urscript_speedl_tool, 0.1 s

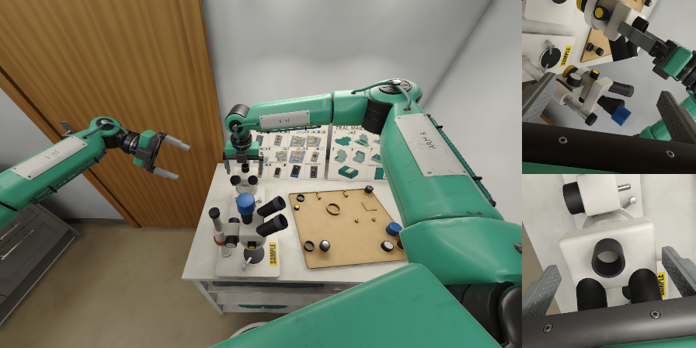R -61 438 492, 0 100 4, 100 0 -2, 110. L -269 364 449, 86 50 -3, 49 -83 25, 110. Base. Camera 690, 0 68 73, 100 0 0

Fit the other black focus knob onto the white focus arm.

speedl(in_tool([-0.003, -0.002, -0.065, 0.00, 0.00, 0.00]), a=5) # right
rq_move(0) # right
speedl(in_tool([0.000, 0.000, 0.000, 0.00, 0.00, 0.00]), a=5) # left
rq_move(0) # left
set_base([0.000, 0.000, 0.00])
